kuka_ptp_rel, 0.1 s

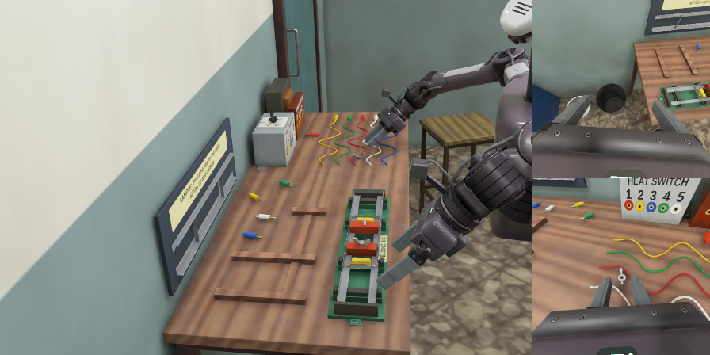R joints 105 85 -130 64 -23 45 -116, 538 -597 62, 68 39 -62, 50 -86 0, 33. L joints 100 140 -44 144 -83 30 -78, 266 436 303, 68 5 -73, -1 -100 -8, 110. Torso joints 694. Base. Camera 120 1236 854, 36 -82 -44, -93 -36 -9

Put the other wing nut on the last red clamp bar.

R: PTP_REL {A1 -0.34, A2 -0.15, A3 -0.06, A4 -0.13, A5 0.55, A6 0.08, A7 0.32}
